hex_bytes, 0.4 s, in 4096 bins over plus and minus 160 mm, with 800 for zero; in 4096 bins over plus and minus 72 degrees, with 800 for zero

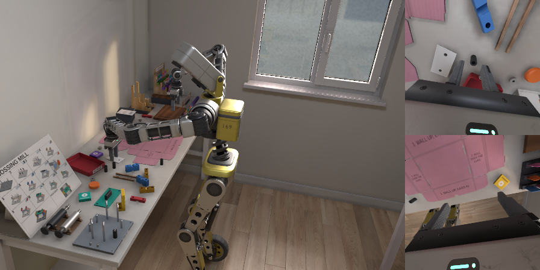R -119 841 2114, 0 100 0, 22 0 98, 110. L -427 1003 1707, 1 100 0, -24 0 -97, 38. Base. Camera 1072, 3 44 90, 100 -6 0

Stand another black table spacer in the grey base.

8008008008008008000007F980181C800800800A6B800800800
